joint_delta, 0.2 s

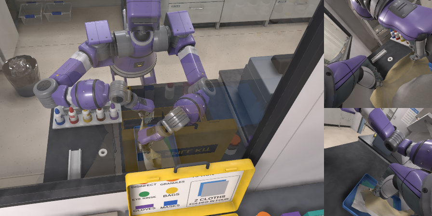R joints 112 53 -72 126 100 -65 -15, 393 -59 179, 0 0 -100, 6 100 0, 0, tips 14 38 125, 17 51 125, 3 47 125, -13 47 121. L joints 105 6 -52 68 87 -90 -47, 541 -85 177, 0 0 -100, 23 97 0, 0, tips 16 -40 125, 22 -52 126, 3 -45 124, -12 -47 122. Torso joints 341. Base. Camera 1152 -252 1169, -61 22 -76, 28 96 5

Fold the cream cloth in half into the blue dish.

R497504503496512495478501t504524490i503485493m501493497r500500500 L506488499481507492477500t503468485i497520491m502506496r500499499 B500500500
